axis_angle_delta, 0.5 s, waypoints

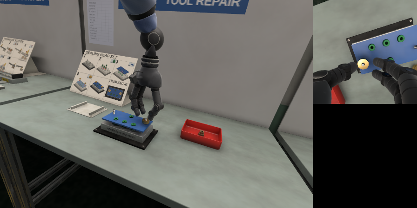R 507 -702 104, 0 0 -100, 50 86 0, 33, tips 0 -29 176, 15 27 178, -15 28 178. Base. Camera 10 -823 351, 92 15 -37, 21 -97 11

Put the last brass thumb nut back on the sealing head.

position: 11.2 13.3 -0.2; rotation: 0.00 0.00 1.00 30.6; gripper: 3.3; thumb: 0.0 0.0 0.0; index: 0.0 0.0 0.0; middle: 0.0 -0.1 0.0
base: 0.0 0.0 0.0
